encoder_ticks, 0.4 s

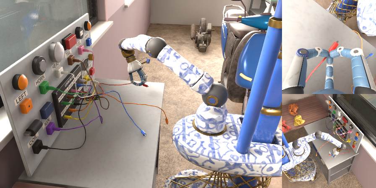R joints 18 56 -39 65 22 100 -139, 420 -283 50, -44 30 -85, 14 96 26, 2, tips 0 -9 132, 9 5 129, -4 5 132. Torso joints 420. Base. Camera 264 972 742, 11 -85 -51, -99 -13 1
2251,2683,1607,2784,2302,3186,462,2,0,-9,132,9,5,129,-4,5,132,420,0,0,2048

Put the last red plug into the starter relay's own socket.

2248,2638,1538,2759,2374,3233,648,0,0,-3,128,6,4,127,5,-3,125,420,0,0,2048
